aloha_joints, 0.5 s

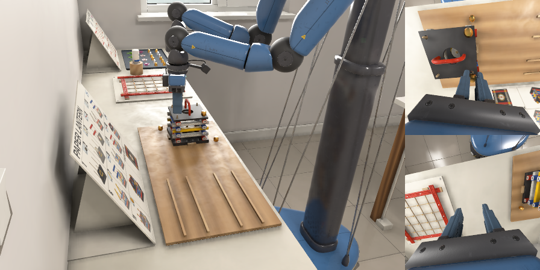R joints 19 7 104 0 -111 -19, 451 -343 169, 1 0 -100, 0 100 0, 45. L joints -29 23 77 0 -100 14, 513 -25 143, 0 0 -100, 26 96 0, 17. Torso joints 805. Base. Camera 721 1027 611, -24 -85 -47, -97 25 3
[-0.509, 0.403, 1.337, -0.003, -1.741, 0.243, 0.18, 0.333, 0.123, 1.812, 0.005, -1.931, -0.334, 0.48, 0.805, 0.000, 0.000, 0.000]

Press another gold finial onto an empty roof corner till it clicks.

[-0.508, 0.400, 1.288, -0.003, -1.689, 0.241, 0.11, 0.333, 0.123, 1.812, 0.005, -1.931, -0.334, 0.48, 0.805, 0.000, 0.000, 0.000]
